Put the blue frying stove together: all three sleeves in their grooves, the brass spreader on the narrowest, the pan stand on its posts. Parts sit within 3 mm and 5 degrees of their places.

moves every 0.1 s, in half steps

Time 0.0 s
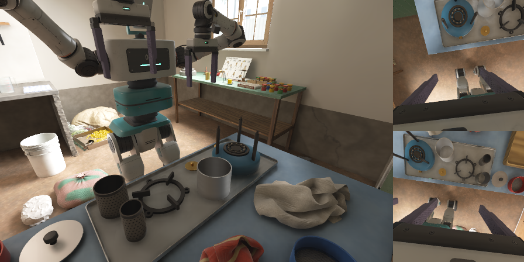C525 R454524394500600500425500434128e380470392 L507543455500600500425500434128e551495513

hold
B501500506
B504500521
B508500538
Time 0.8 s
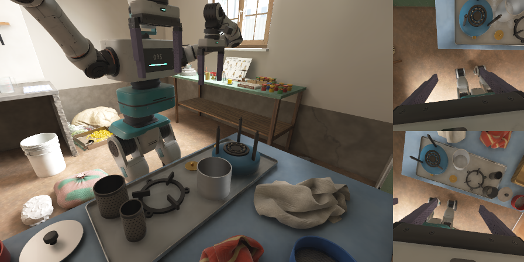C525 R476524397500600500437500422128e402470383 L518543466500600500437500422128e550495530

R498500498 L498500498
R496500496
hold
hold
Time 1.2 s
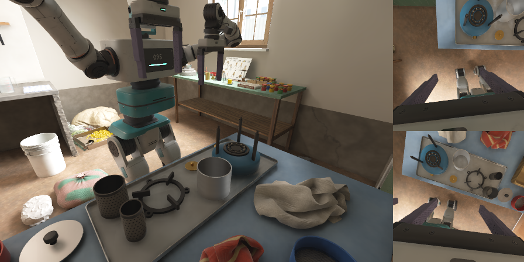C525 R476524397500600500437500422128e403470382 L517543466500600500437500422128e550495531

R498512486500500500460
R495526470500502500460
R492542451500504500460
R490556435500506500500
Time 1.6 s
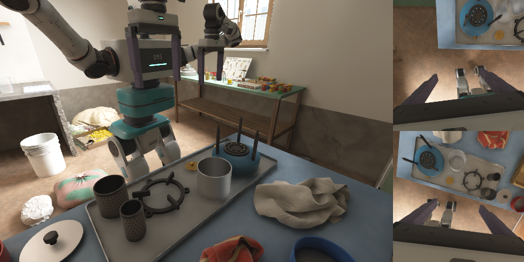C525 R475530390500600500436500423128e401474379 L517543466500600500437500422128e550495531

R487564423500510500500e479536476
R486568419500514500466e479534478
R486568419498516500500e482536480
R488568419498516500500e486536482
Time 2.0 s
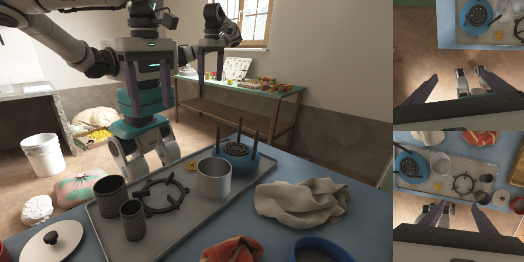C525 R472545373500600501429500430080e397482374 L517543466500600500437500422128e550495531

R488570419498516500500e490536483
R486570419498516500500e491544479
R486568419500516500500e493550479
R488568419500516498500
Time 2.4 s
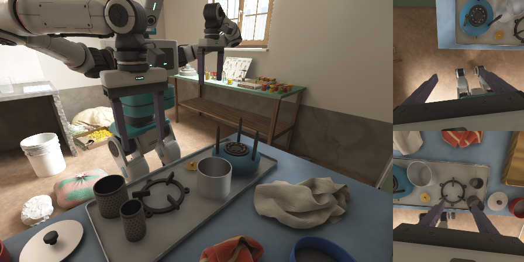C525 R468562353500600501420500440080e395492369 L517543466500600500437500422128e550495531

R488570419498514498500
R487570421498512500500e507540487
R487566427498510500500e513542486
R490560433498508500500
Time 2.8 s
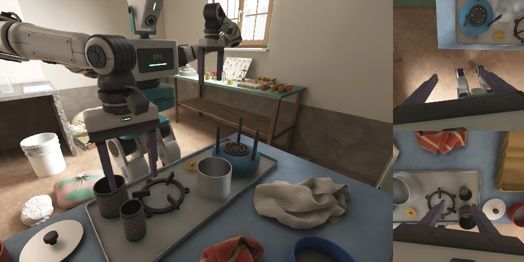C525 R465577336499600501415500448080e397501366 L517543466500600500437500422128e550495531

R494544448
R496528466
R498512484
hold
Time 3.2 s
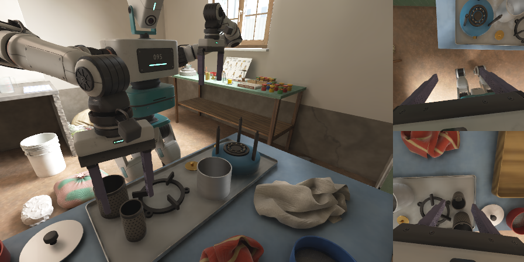C525 R464583329500600500414500448080e400505366 L517543466500600500437500422128e550495531

hold
hold
R500500500
R500508500
R500522500
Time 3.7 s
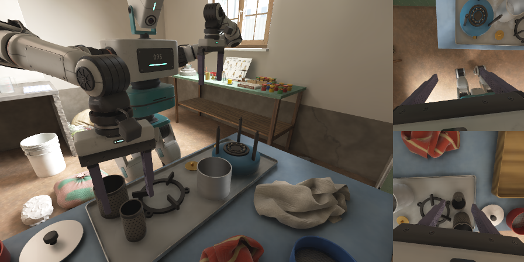C525 R465583329500600500414500448080e400505366 L517543466500600500437500422128e550495531

R500536500
R500544500500500498500
R500542500
R500530500
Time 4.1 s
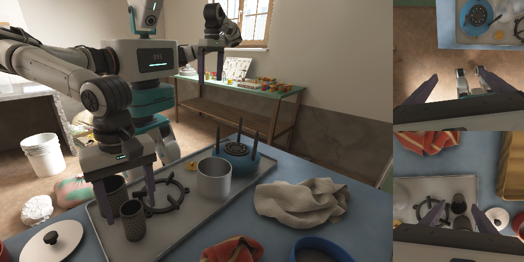C525 R464592330500600500414500448080e400508365 L517543466500600500437500422128e550495531

R500516500500500500460
R500508500500500500460
R500504500500500500460
hold
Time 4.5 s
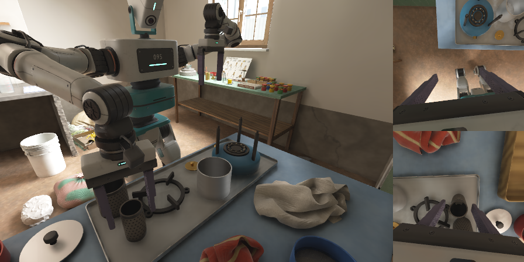C525 R464594330500600500414500448079e400509365 L517543466500600500437500422128e550495531

hold
R500498500500500500460
R500498500500500500490
R500498500500500500490
R500500500500500500490
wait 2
